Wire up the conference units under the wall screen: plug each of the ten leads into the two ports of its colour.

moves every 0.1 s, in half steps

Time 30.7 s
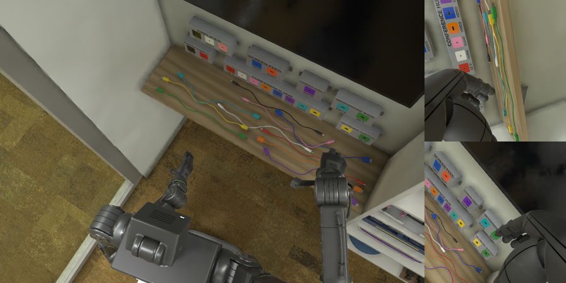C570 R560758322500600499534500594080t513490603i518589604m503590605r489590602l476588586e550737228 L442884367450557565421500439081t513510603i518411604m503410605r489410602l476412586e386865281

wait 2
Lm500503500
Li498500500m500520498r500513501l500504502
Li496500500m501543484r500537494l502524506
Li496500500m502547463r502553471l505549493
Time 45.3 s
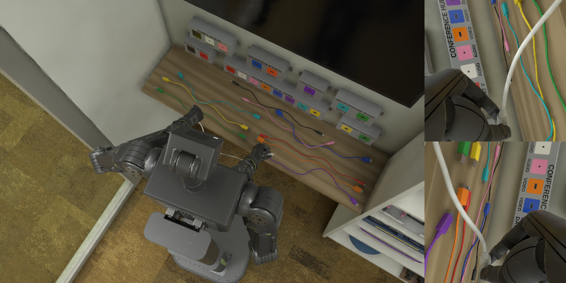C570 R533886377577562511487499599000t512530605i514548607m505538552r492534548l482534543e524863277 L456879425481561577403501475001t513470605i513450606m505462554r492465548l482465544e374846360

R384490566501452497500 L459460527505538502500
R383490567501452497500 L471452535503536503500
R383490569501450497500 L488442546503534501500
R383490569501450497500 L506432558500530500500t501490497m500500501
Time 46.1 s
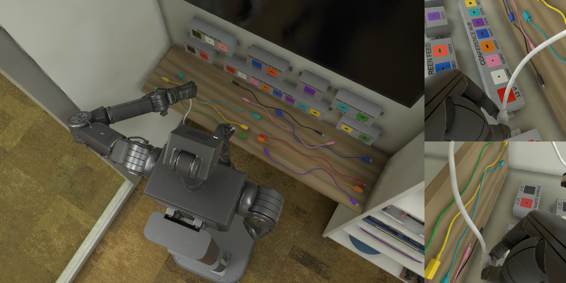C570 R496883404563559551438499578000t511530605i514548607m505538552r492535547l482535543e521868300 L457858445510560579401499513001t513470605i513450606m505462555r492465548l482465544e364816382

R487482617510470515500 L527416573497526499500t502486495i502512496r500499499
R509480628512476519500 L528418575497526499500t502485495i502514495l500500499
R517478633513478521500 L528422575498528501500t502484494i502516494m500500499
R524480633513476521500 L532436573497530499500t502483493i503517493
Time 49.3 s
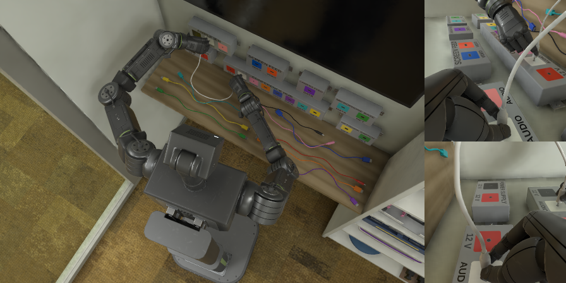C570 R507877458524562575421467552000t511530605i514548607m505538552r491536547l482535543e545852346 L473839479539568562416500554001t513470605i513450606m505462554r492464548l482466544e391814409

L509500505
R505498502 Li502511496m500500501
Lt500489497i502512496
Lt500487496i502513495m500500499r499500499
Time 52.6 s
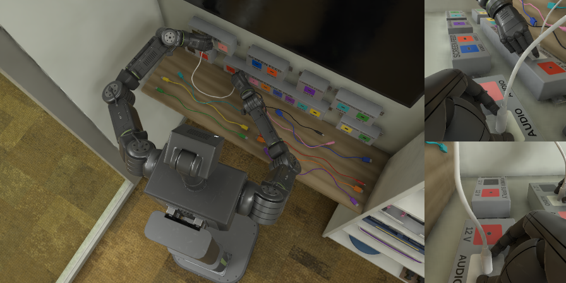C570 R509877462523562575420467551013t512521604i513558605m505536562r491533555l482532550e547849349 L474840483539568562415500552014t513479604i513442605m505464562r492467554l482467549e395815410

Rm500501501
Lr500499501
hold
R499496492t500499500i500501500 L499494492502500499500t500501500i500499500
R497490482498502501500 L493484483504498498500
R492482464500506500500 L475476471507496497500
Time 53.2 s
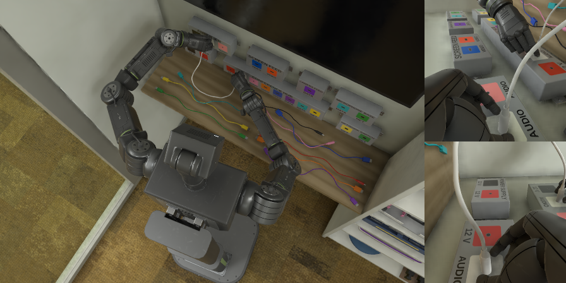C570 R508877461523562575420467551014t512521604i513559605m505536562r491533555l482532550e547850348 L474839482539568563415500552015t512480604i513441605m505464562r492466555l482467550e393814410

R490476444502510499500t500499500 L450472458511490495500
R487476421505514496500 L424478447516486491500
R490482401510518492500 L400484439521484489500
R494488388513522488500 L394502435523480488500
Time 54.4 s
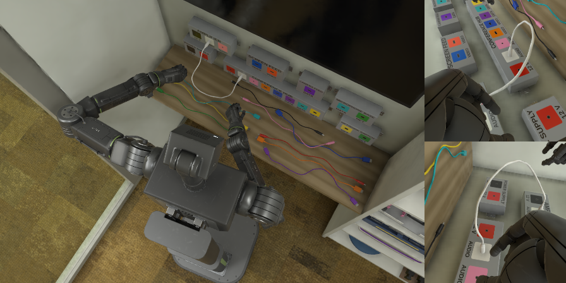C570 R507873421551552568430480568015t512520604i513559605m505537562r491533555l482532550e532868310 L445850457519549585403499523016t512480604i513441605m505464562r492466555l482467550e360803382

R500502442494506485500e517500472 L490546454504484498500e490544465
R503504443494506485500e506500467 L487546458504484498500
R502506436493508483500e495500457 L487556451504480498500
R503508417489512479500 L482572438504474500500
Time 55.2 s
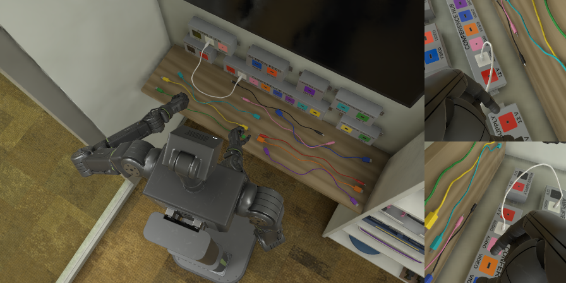C570 R512875396570548553440499580018t512518604i513561605m505537562r491533555l482532550e531867290 L443870437493547588400501492018t512482604i513439605m505464562r492466555l482467550e363835356

R583522432494540507500 L567538415490454497500
R586522435495542509500 L571534415490454497500
R586522435496542510500 L571532415490452497500
R583522434496542510500 L571532415490452497500
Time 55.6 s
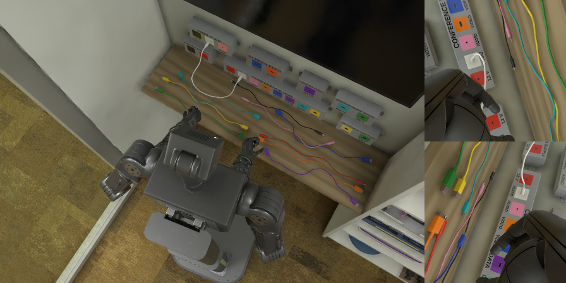C570 R528880382578554532463499593018t512518604i513561605m505537562r491533555l482532550e530864279 L455878421467553578408501461018t512482604i513439605m505464562r492466555l482467550e385856337

R578520438495540509500e498486458 L567530421490456497500e642550404
R566516450496534506500e499488470 L557524434492464497500e604528438
R548512463497526503500 L541518453495474498500e563514470
R527508481 Le530506490
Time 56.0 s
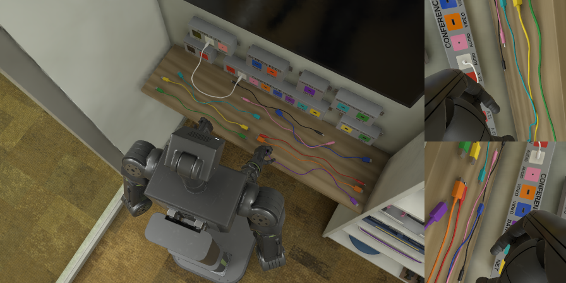C570 R539882373581557516481500598018t512518604i513561605m505537562r491533555l482532550e530861273 L464882410453557567418500442018t512482604i513439605m505464562r492466555l482467550e405863324

hold
L499500498500498500500
hold
hold
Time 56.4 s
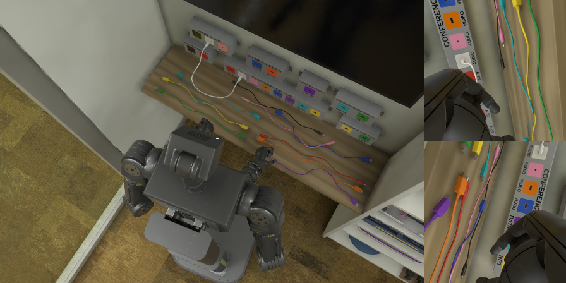C570 R540883372581557514483500598018t512518604i513561605m505537562r491533555l482532550e530861272 L464883409452557566419500441018t512482604i513439605m505464562r492466555l482467550e407863323

hold
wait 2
R499500503 L499502503
R500500504
L499502503
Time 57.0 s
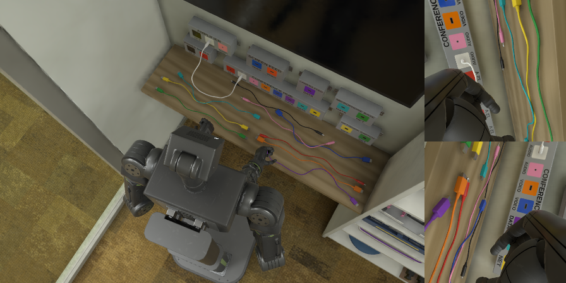C570 R540883373581557514483500598018t512518604i513561605m505537562r491533555l482532550e530861273 L464883409452557566419500441018t512482604i513439605m505464562r492466555l482467550e407863323

hold
hold
hold
B500495494
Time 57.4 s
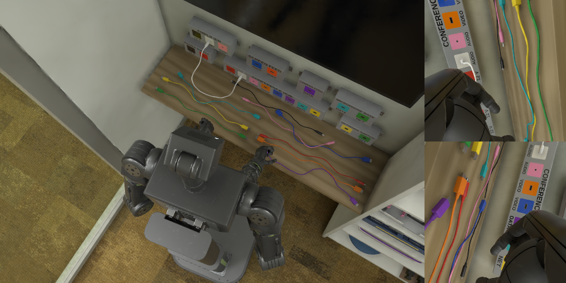C570 R540883373581557514483500598018t512518604i513561605m505537562r491533555l482532550e529861273 L464883410452557566419500441018t512482604i513439605m505464562r492466555l482467550e407863323

B499484479
L504498498 B497470461
B495460450
B495458448
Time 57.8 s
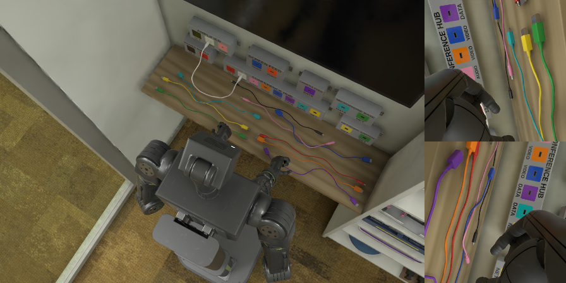C570 R559883358582557505494500600018t512518604i513561605m505537562r491533555l482532550e536861261 L488883403460557572413500451018t512482604i513439605m505464562r492466555l482467550e418863324

L504498495500500500500 B496466457
R494498501500500500500 B498480474
hold
hold
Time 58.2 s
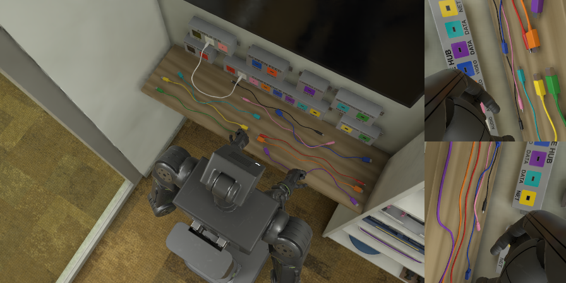C570 R569883347582557499501500600018t512518604i513561605m505537562r491533555l482532550e540862252 L501883398465557574410500457018t512482604i513439605m505464562r492466555l482467550e428863324

hold
hold
hold
hold
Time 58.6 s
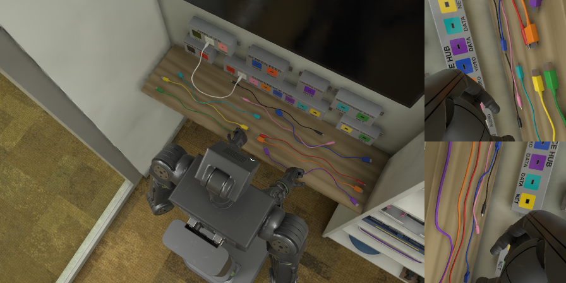C570 R568883348582557499501500600018t512518604i513561605m505537562r491533555l482532550e540861252 L500883398465557574410500457018t512482604i513439605m505464562r492466555l482467550e428863324

hold
hold
hold
hold
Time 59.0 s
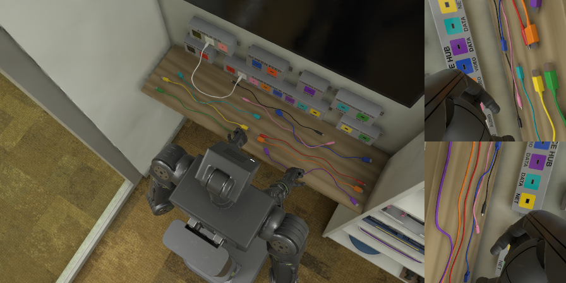C570 R568883348582557499501500600018t512518604i513561605m505537562r491533555l482532550e540861252 L500883398465557574410500457018t512482604i513439605m505464562r492466555l482467550e428863324

hold
hold
R517504501 L513508491497500499500e505504511
R539510501499502503500 L529518482496500498500e510508522
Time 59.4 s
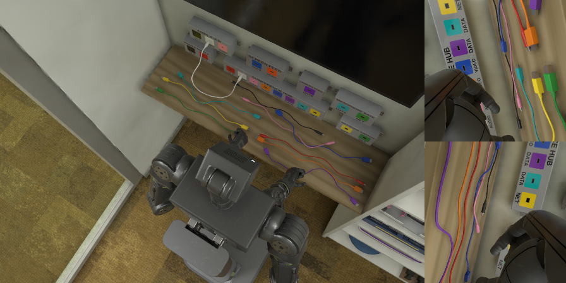C570 R569883348582557499501500600018t512518604i513561605m505537562r491533555l482532550e540861252 L501884397465558574410500457018t512482604i513439605m505464562r492466555l482467550e428863324

R575518502500504504500 L553534468492498495500e524514534
R605524504501506509500 L573548458488498493500e546516523
R625530506501506509500 L588550470487496494500e571518514
R635532507501506509500 L593546493488496496500
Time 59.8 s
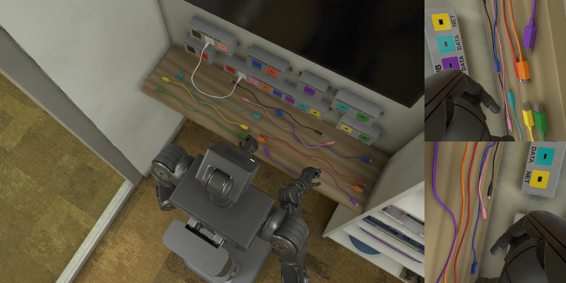C570 R587888349579561497504500600018t512518604i513561605m505537562r491533555l482532550e550861253 L514892392465563569411500455018t512482604i513439605m505464562r492466555l482467550e435866328

R635532507501508509500 L591534532492496495500
R633530512501508509500 L589524564496496498500e591512572
R628528525500510507500 L586518590499494498500e591506591
R622526543500514504500 L585514600499494498500e595496596
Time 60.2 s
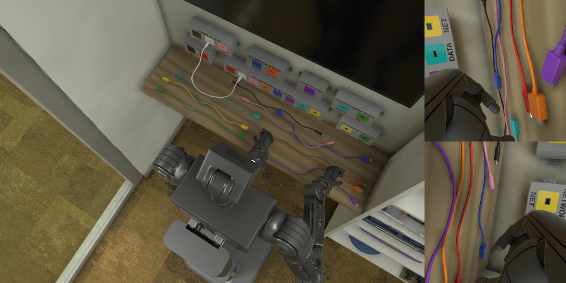C570 R608893351576564494508500600018t512518604i513561605m505537562r491533555l482532550e563860257 L528896400464565567412500453018t512482604i513439605m505464562r492466555l482467550e452868338

R616524563499518503500 L584514603499494498500e593484602
R609522578501520502500 L584512603499494498500e590472611
R603520584500520500500 L582510602e586460620
R595518582502518499500 L577510598499494498500e584448617
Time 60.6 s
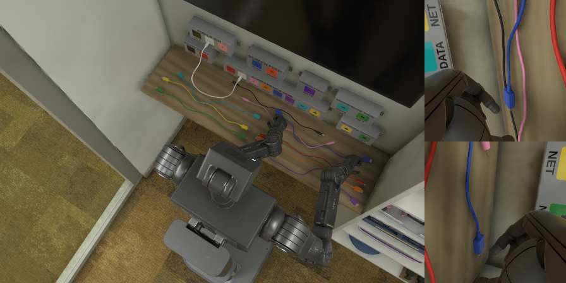C570 R631898364574566484521500598018t512518604i513561605m505537562r491533555l482532550e570861276 L545899420461565565414499449018t512482604i513439605m505464562r492466555l482467550e468864356

R576512568501514497500 L561506580e571448597
R553508549501510497500 L542504559500496500500e554454570
R527502528499506498500 L520500532e530470540
hold
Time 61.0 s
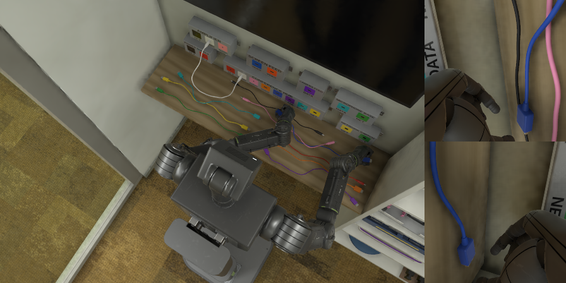C570 R641900372573565479528500596018t512518604i513561605m505537562r491533555l482532550e574860290 L553900430459564564415499447018t512482604i513439605m505464562r492466555l482467550e479857369

hold
L497498499
hold
hold
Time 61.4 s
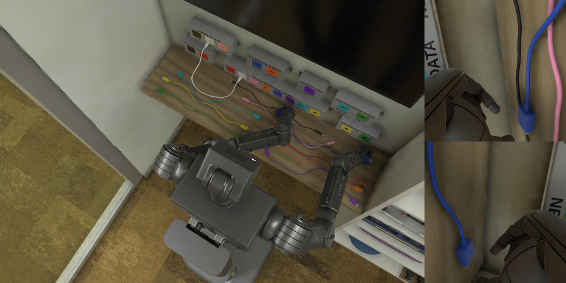C570 R640900373573565479528500596018t512518604i513561605m505537562r491533555l482532550e574860291 L552900430459565564415499447018t512482604i513439605m505464562r492466555l482467550e479856370

hold
hold
hold
R496498498
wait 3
R497504502 L497504499
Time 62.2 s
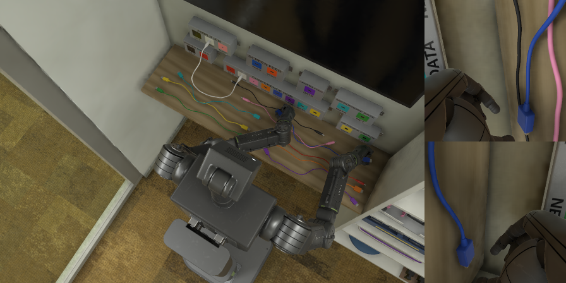C570 R640900373573565479528500596018t512518604i513561605m505537562r491533555l482532550e574860291 L553900430459565564415499447018t512482604i513439605m505464562r492466555l482467550e479856370

R496512505 L496512500501498497500e504494510
R496524509502502499500 L494526502e505490516
R498532511 L490534504501496497500e507488519
R496534509 L492536503e511488514
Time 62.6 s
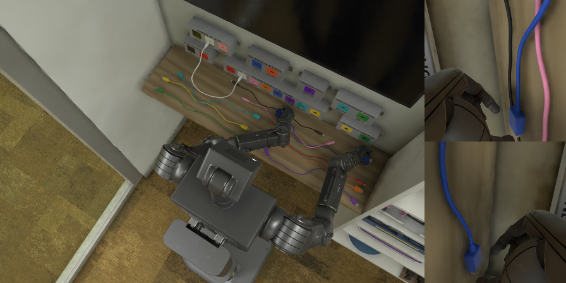C570 R640904374573565478528500596018t512518604i513561605m505537562r491533555l482532550e573860294 L552904430459565564416500446018t512482604i513439605m505464562r492466555l482467550e479855372

R496530505t500503500i500497500 L494530502500498500500t500497500i500502500e514490510
R496520500t500505500i500495500 L496522500t500495500i500504500e513490509
R497512499500498500500i500495500 L497512499i500504500e510492508
Rt500504500i500494500 L497506499500498500500t500496500i500505500e508492509
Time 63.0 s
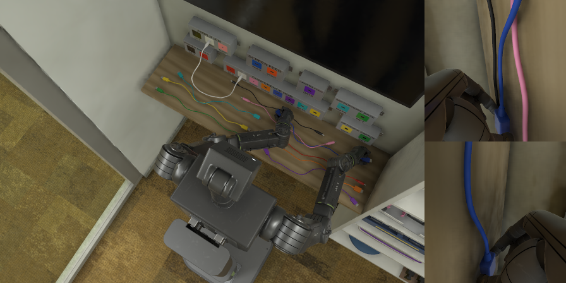C570 R640908375573565479528500596013t512521604i513558606m505537562r491533555l482532550e572860296 L552908431459565564416501445014t512479604i512440605m505464562r492466555l482467550e481853374

Rt500504500i500494500 Lt500496500i501505500e505494508
Rt501504500i501493499 Li501506500
Rt501504500i501491499 Lt500497500i501507500
R499500498t501500500i501495499 L494504502t500497500i501508499
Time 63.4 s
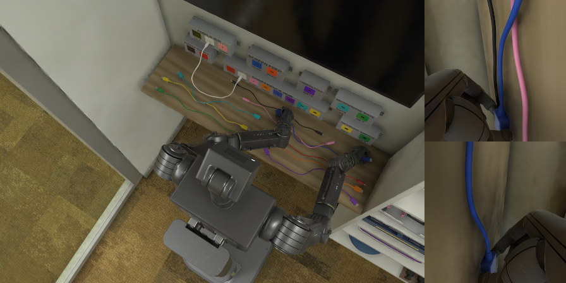C570 R640908375573565479528499596009t512524605i512555606m505537562r491533555l482532550e572860296 L552908431459565564417501445009t513474604i512442606m505464562r492466555l482467550e482853375

R498498497t502508498i502488497m500500499r500500499l500501499 L491502501t500497500i501509499
R496488493t502516495i503481493m500500497r500500498l501500498 L484492501t500501500i501510499
R491474487t503521492i504478491r500500497l501500498 L473478498498500501500t501494498i502512497
R481454474500498500500t502518494i503482493m500500497l501500498 L456458490498502501500t501484495i503518494m500500498r499500498l500500498
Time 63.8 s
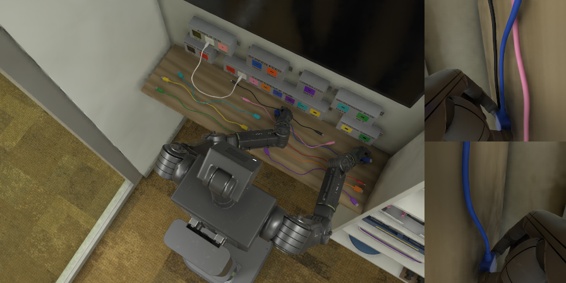C570 R640907374573565479528500596007t512525604i513552605m505537560r491533553l482533548e572860294 L551907431458565564417501445009t513476605i513447606m505464562r492466555l482467550e479854375

R469440458t501512496i502489496m500500497r500500498l501500498 L438442478500504500500t502476491i504522490m500500497l501500498
R455438436500494500500t501510497i502490497r500500498l501500498 L422436455500506500500i504521491r500500497
R443442418500490500500t501513496i502487496m500500497r500500498l500500498 L413442434500506500500m500500497l501499498e393534478
R432454401500488500500t501515495i502485495r500500498l500500498 L414454413500506500500t504478492i500521491m500500497r500500498e399544439
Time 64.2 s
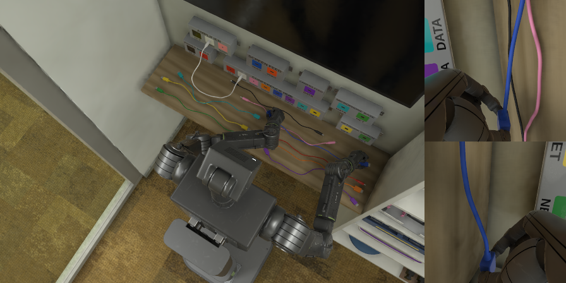C570 R633897365574565482524499597007t512525604i513553606m505537557r492533551l483533546e571861280 L539897424461565565415501448006t510474604i517448606m505464559r492466552l483467548e462858376

R427466390500486500500t502517495i503483494m500500498r500500498l500500498 L414466398500506500500t506478492r500500498l500500498e408548404
R423474383500486500500t502519494i503481493m500500498r500501498l500501498 L416472390501506502500t507478492m500500497r500500498l500500498e413544382
R421478384498486501500t502520493i503479492m500500498 L416476387501506502500e418534367
R425480389498486501500r500501499 L420480392501506502500m500500498r500500498l500500498e424522359
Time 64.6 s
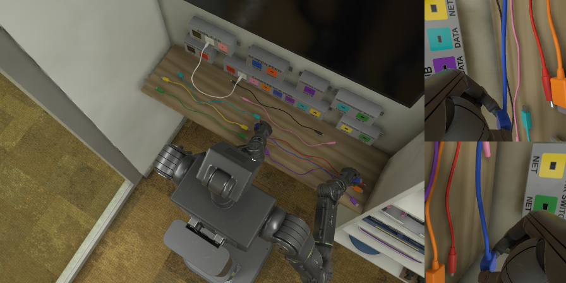C570 R620892346575566489516499599007t512525604i513553606m506537554r492534549l482534544e568857255 L525892406464566566412501452007t513475605i514448606m505463555r492466550l482467545e446866358

R430482398500488500500m500501499r500501499l500501499 L425482401500506500500e432510360
R444486420500490500500m500501499 L441486422501504502500m500499498r500499498l500499499e446500392
R462490444 L457490444501502502500e464494421
R479494471 L476494470e481494455
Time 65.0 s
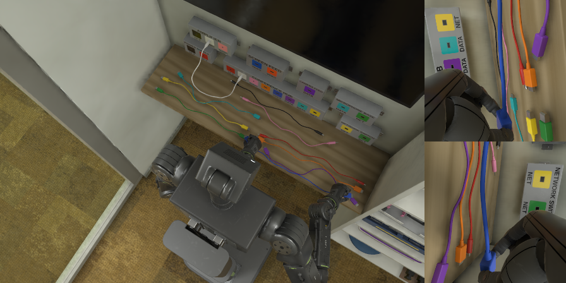C570 R610889331575566494509499600007t512525604i513553606m506538553r492535548l482535543e563849238 L514889391466566567411501455007t514475605i514448605m505463553r492465548l482466544e435867338

Rt501517494i503482493r500501499l500501500 Le492498477
Rt501511497i502488496 Lr499499499l500499499
Rt501509498i502490497
hold
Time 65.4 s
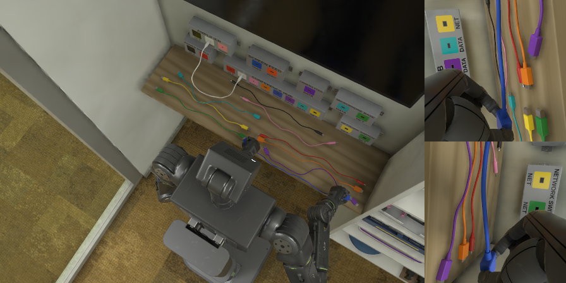C570 R609889330575566493509500600008t512525604i513553606m506538553r492536547l482535543e562848237 L513889390466566567411500455008t514475605i514448605m505462553r492465548l482465543e434867336

R496498500500498500500
R481498507500494500500i501490497 L493494504500504500500e492498498
R462496519499490498500 L489488512503510501500e482496497
R432494539501484497500 L479478523503518501500e465492501
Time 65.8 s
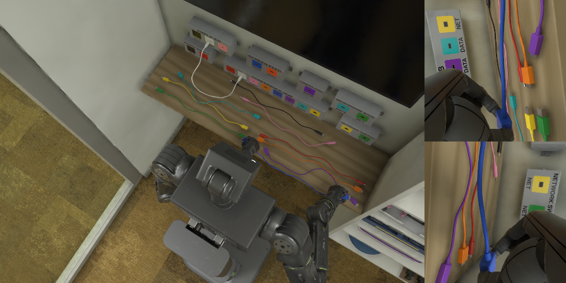C570 R607889331575566495506500600008t513524605i513553606m506538553r492536547l482535543e562848237 L513888391467565568410500456008t514475605i514448605m505462553r491464547l482465543e433866335

R406492557501478497500 L470470531506524501500
R388490567502472496500 L463464535506528501500
R382490571501470497500t501512496i502488496 L463460538507530500500
R380488572502468496500t501514495i503486495 L465460539508532502500
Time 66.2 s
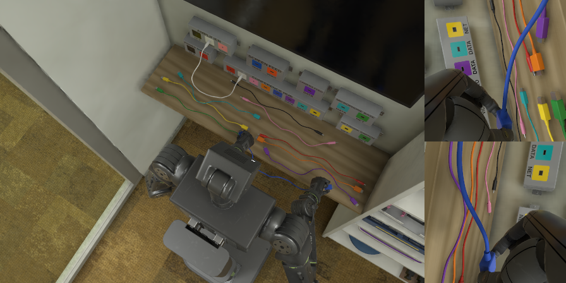C570 R589887342577564507492499600008t513524604i513553606m506538553r492536547l482535543e557854242 L508882397478563575404501471008t514475605i514448605m505462553r491464547l482465543e423863341

R380490572501468497500t501516495i503484495 L465458539508532502500
R380490572501468497500t501518494i502483494 L469458541506532501500
R380490572501468497500t502520493i502481492 L475454542504530502500
R380490572502468496500t502521493i503479492e474530557 L487446546501528502500
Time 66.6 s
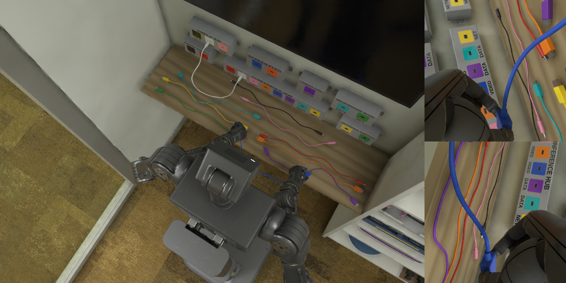C570 R571886353576562519476500597007t512525604i513553606m506538553r492536547l482535543e551860250 L503876403491560579401501488008t514475605i514448605m505462553r491464547l482465543e411856354

R382490571503468498500 L501438549500526500500
R382490571503468498500t503521492i504480492 L510432553498526501500
R383492570501468497500 L516428554498526501500
R384492571501468497500 L516428554497526502500
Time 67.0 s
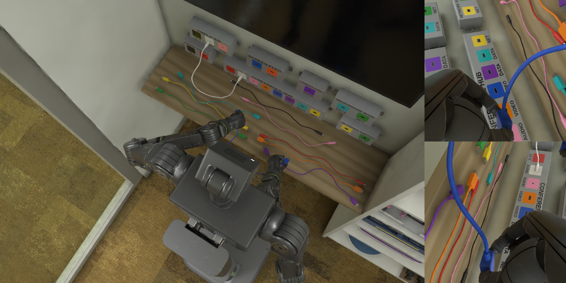C570 R548884368572560535457500590006t511526604i518553606m506538553r492536547l482535543e546865261 L504864413505560580400499506008t514475605i514448605m505462553r491464547l482465543e407847370

R388490574501468497500 L517428556496526500500
R412488585500470500500t506518493i498479490 L517428556496526500500
R443486596498470501500 L518428555496526500500
R479484613498472504500t508519493i499479491 L518428555496526500500
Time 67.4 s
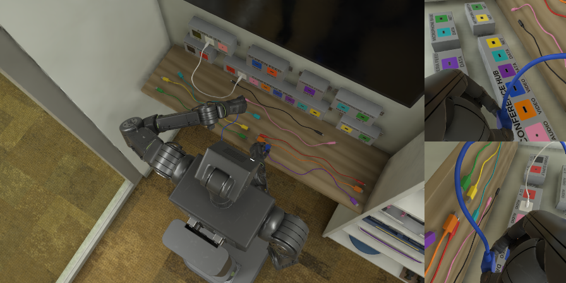C570 R532882381567559545443501582007t510526604i515553606m506538553r492536547l482535543e542868276 L507853422515562577402499520008t514475605i514448605m505462553r491464547l482465543e406835385

R504482625496472505500i503481493 L520430554496526500500
R520480632497472507500 L521442555496526500500
R527480632497472507500 L525456558496528500500
R531482627497472507500t500521492 L526474559496530500500
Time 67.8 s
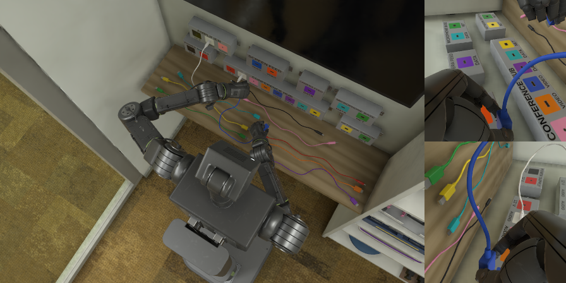C570 R532880406556562555429501571007t516525604i513553605m506538553r492536547l482535543e551866298 L511842433528564572407499537008t514475605i514448605m505462553r491464547l482465543e408825395

R536484619494472506500 L529484560494530499500
R541486609494472506500 L529490557496528498500
R544486595494474506500 L528492551497524499500
R539490572497480507500 L523496535497516499500
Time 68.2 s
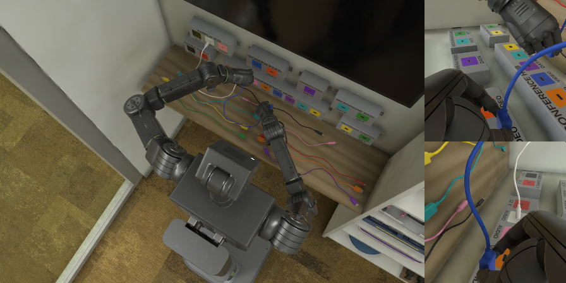C570 R538878426545565561418501558007t515526604i513553606m506538553r492536547l482535543e562857317 L517840444539566564415500552008t514475605i514448605m505462553r491464547l482465543e414823400

R530492547t500520493i504479492 L516496521500510500500
R517494523499494503500 L509498506500504500500
Rt499517494i503482493
Rt500510497i498488496 L501498497
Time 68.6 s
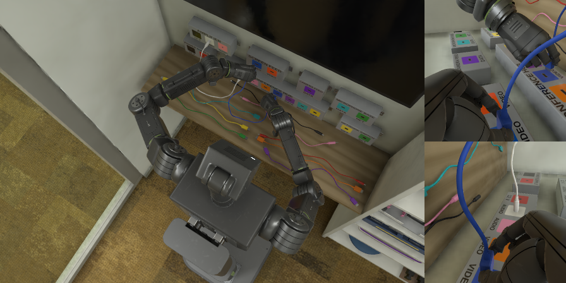C570 R541877432540567563415500553007t513526604i517553606m506538553r492536547l482535543e566852323 L519840447542566562417500556008t514475605i514448605m505462553r491464547l482465543e417823402

Rt502508498i497490497
Rt503509498i500490497 Lt501477491
hold
hold
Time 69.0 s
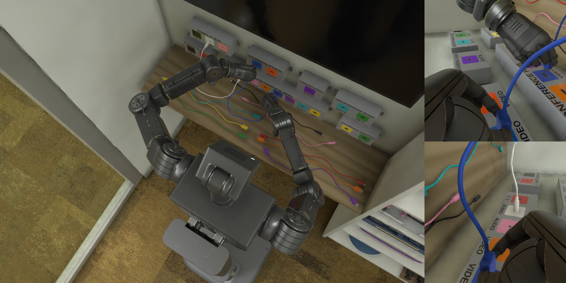C570 R542877433540567563415500553008t513524604i513553606m506538553r492536547l482535543e566851323 L519840447542566562417500556007t512475605i514448606m505462553r491464547l482465543e417823402

R503498493 L500498493
L502496492
Lt504477492
R502498496
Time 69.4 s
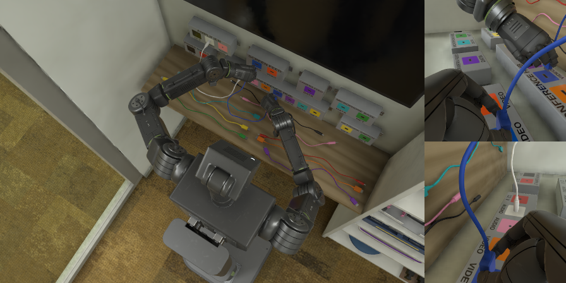C570 R542877432540567563415500553008t513525604i513553606m506538553r492536547l482535543e566852323 L519839446542566562417500556007t512475605i514448606m505462553r491464547l482465543e417823402

hold
hold
hold
R506498506 L503498505500496496500
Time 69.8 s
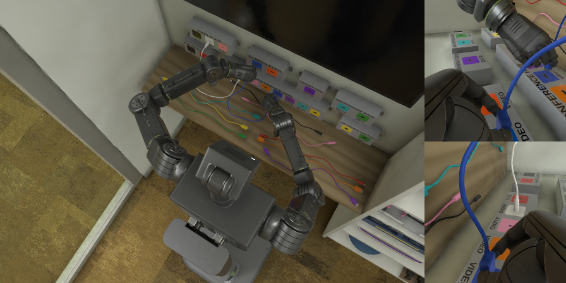C570 R542877432540567563415500553008t513525604i513553606m506538553r492536547l482535543e566852323 L519839447542566562417500556007t512475605i514448605m505462553r491464547l482465543e417823402

R510500515 L508496512498494494500
R510500515 L509496513
R506500510 L508496509
R504498502 Lt505477491
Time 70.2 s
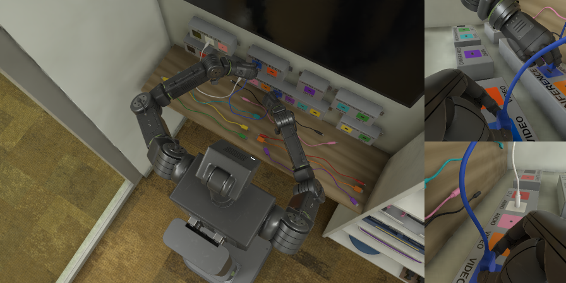C570 R544877435540567563415500553008t513525604i513553606m506538553r492536547l482535543e567850325 L520839449542566562416503554007t512475605i514448605m505462553r491464547l482465543e419824402

R503496501 L504498500
R503496501
R504498502t500510497 L503498501
R505500504 L505498504
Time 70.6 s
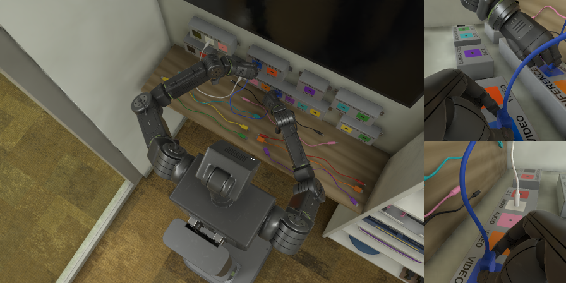C570 R544877436540567563415500553008t513525604i513553606m506538553r492536547l482535543e567850325 L521839450542566563416503554007t514475605i514448606m505462553r491464547l482465543e419824402

R509500506 L507498507
hold
Rt500512496i502488496
Rt499514496i502486496 Lt501478492
